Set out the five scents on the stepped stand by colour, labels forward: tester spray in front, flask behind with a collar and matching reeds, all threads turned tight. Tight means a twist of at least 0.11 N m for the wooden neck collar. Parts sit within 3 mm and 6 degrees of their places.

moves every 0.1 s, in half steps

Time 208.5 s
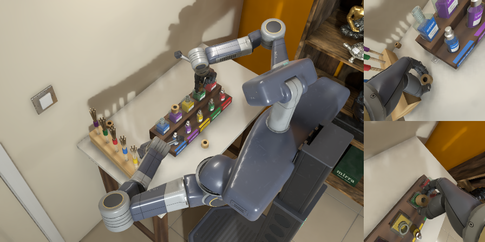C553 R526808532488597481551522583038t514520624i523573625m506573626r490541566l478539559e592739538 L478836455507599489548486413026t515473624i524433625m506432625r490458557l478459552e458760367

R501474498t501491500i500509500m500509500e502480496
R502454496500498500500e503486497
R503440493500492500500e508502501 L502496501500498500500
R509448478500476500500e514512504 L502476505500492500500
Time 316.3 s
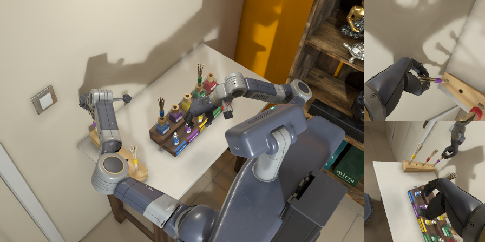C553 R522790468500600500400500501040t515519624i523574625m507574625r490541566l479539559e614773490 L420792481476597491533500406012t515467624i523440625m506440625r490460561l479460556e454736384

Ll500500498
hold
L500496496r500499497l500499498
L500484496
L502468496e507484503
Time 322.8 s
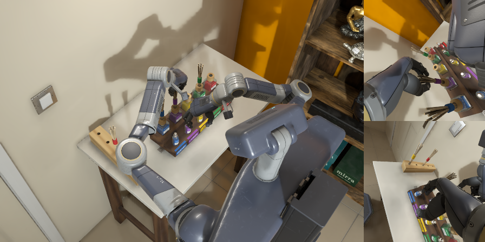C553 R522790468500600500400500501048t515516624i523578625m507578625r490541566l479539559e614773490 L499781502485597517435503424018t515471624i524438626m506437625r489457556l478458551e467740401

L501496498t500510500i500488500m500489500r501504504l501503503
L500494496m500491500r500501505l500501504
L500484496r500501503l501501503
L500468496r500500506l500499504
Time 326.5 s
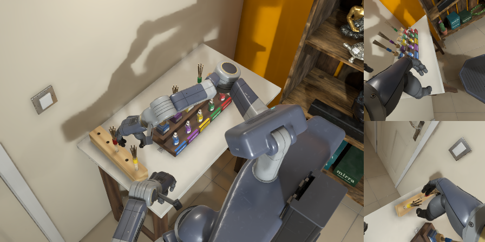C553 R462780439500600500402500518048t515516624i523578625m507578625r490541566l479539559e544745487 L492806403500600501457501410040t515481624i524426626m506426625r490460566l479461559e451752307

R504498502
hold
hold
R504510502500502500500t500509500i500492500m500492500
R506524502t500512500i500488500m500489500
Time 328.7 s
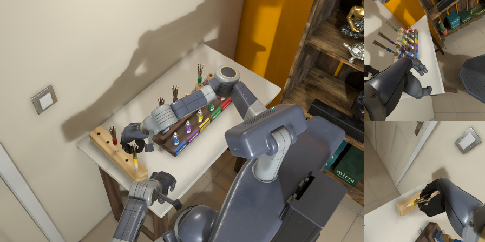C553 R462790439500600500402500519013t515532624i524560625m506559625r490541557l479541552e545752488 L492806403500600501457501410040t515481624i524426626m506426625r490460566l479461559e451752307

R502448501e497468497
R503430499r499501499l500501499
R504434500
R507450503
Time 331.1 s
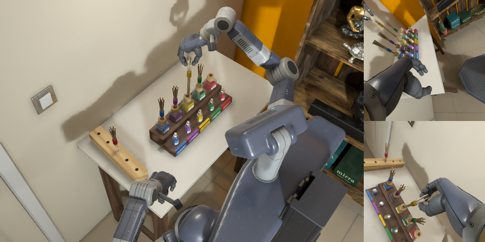C553 R513757517500600500402500519012t515533624i524560625m506559624r490543556l478542551e598751498 L492806403500600501457501410040t515481624i524426626m506426625r490460566l479461559e451752307

hold
hold
Ri499494498
hold
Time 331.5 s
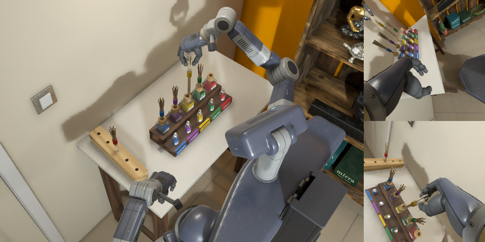C553 R513757517500600500402500519013t515532624i524560625m506559624r490543556l478542551e598752498 L492806403500600501457501410040t515481624i524426626m506426625r490460566l479461559e451752307

R500498496
hold
hold
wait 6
R499502497
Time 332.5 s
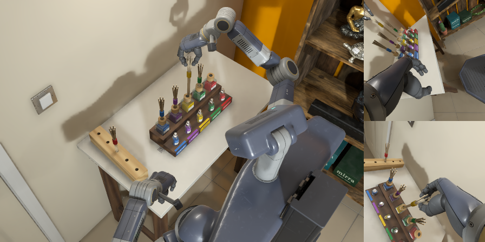C553 R512757517500600500402500519013t515532624i524560625m506559624r490543556l478542551e598751498 L492806403500600501457501410040t515481624i524426626m506426625r490460566l479461559e451752307

R497506497
R497512497
R498514499
R501518498
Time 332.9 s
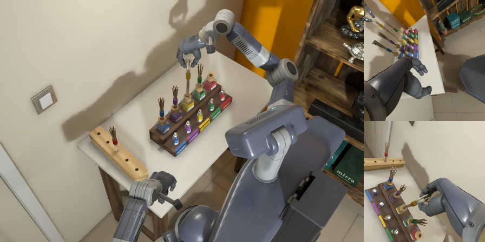C553 R512759517500600500402500519013t515532624i524560625m506559624r490543556l478542551e598753498 L492806403500600501457501410040t515481624i524426626m506426625r490460566l479461559e451752307

R501520498e507508499
R503516499
R503510499
hold
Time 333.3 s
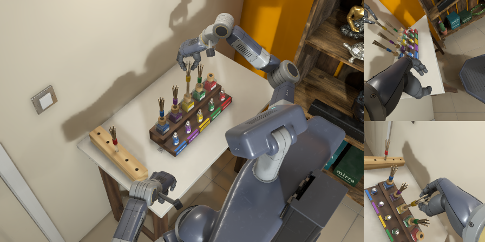C553 R512763517500600500402500519013t515532624i524560625m506559624r490543556l478542551e599755498 L492806403500600501457501410040t515481624i524426626m506426625r490460566l479461559e451752307

hold
hold
R501508498
R501520498
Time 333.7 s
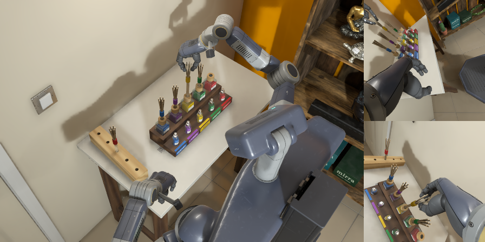C553 R512765517500600500402500519013t515532624i524560625m506559624r490543556l478542551e599756498 L492806403500600501457501410040t515481624i524426626m506426625r490460566l479461559e451752307

R503536499
R503550499499500502500
R503558499
R504554502
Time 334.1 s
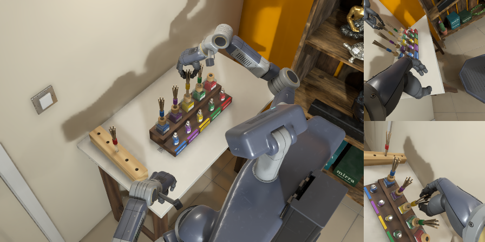C553 R512776517499600499402499519013t515532624i524560625m506559624r490543556l478542551e602764497 L492806403500600501457501410040t515481624i524426626m506426625r490460566l479461559e451752307

R503540499500498500500e511520494
R501524498e506512496
R501512498
R501502498
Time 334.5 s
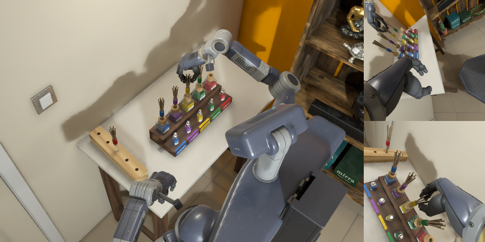C553 R512781517499600499402499518013t515532624i524560625m506559624r490543556l478542551e603767496 L492806403500600501457501410040t515481624i524426626m506426625r490460566l479461559e451752307

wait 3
Rt500507498i499496499m500497499
R501500498t500502500i500499500m500499500
Rt500499500i500501500m500501500
Rt500498500i500502500m500502500
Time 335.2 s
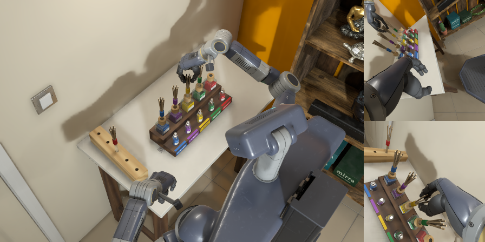C553 R512781517499600499402499518015t515531624i524561625m506560625r490543556l478542551e603768496 L492806403500600501457501410040t515481624i524426626m506426625r490460566l479461559e451752307

R503498499t500497500i500503500m500504500
Rt500496500i500504500m500505500
Rt500488500i500513500m500513500r500498504l500498504
R502494496t500487500i500514500m500514500r500499504l500499503
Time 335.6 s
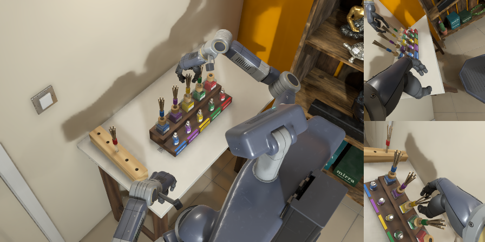C553 R512781517499600499402499518026t515526624i524567625m506566625r490542556l478542551e603767496 L492806403500600501457501410040t515481624i524426626m506426625r490460566l479461559e451752307

R502484496i500511500m500511500r500498507l501498506
R499472497l500500503
R497450497r500500504l500500503
R491434492r500500502l500500502
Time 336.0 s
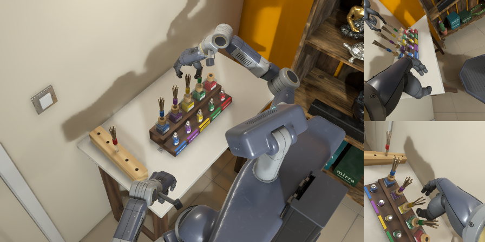C553 R511773517499600499402499518047t515516624i524578625m506577625r490541564l478540557e601764497 L492806403500600501457501410040t515481624i524426626m506426625r490460566l479461559e451752307

R467438481500502500500m501501500r500500502e464450513
R442454469500504500500e451454512
R415474455500506500500r500500502l501500501e433464510
R396492447500508500500e419474507
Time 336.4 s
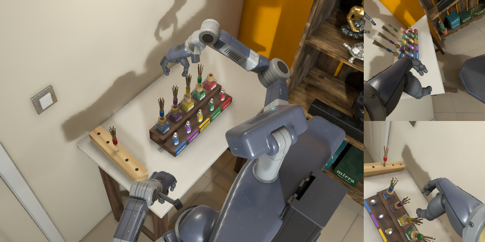C553 R496764509499600499402500522048t515515624i524578625m507578625r490541566l478540559e591754499 L492806403500600501457501410040t515481624i524426626m506426625r490460566l479461559e451752307

R391500445502506501500e410474501
R392500443502506501500l500499501e409472494
R398504434502508501500
R404508429502508501500
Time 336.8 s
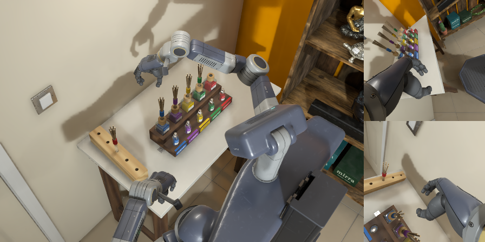C553 R472765496500600500404500527048t515515624i524578625m507578625r490541566l478539560e570748498 L492806403500600501457501410040t515481624i524426626m506426625r490460566l479461559e451752308

R412516421500506500500
R420524412500506500500e419492472
R425528407501506503500e426490469
R426530408501506503500
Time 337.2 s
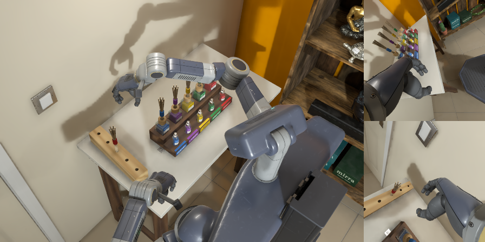C553 R454771476500600500405500532048t515515624i524578625m507578625r490541566l478539560e552746492 L492806403500600501457501410040t515481624i524426626m506426625r490460566l479461559e451752307

R433532413502506501500
R441534420500506500500
R457532443
R476530466500502500500e474506480
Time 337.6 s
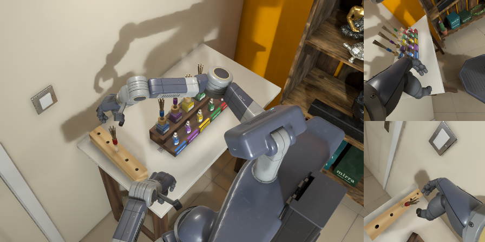C553 R441779461500600500406500535048t515515624i524578625m507578625r490541566l478539560e537748483 L491806402500600501457501410040t515481624i524426626m506426625r490460566l479461559e451752307

R491518485
hold
hold
L502498501
hold
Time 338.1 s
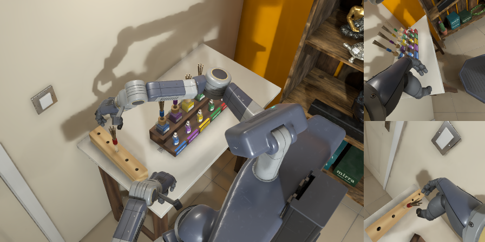C553 R441780460500600500406500535048t515515624i524578625m507578625r490541566l478539560e536748482 L492806403500600501457501410040t515481624i524426626m506426625r490460566l479461559e451751307

hold
R504498502
hold
R504498502
hold
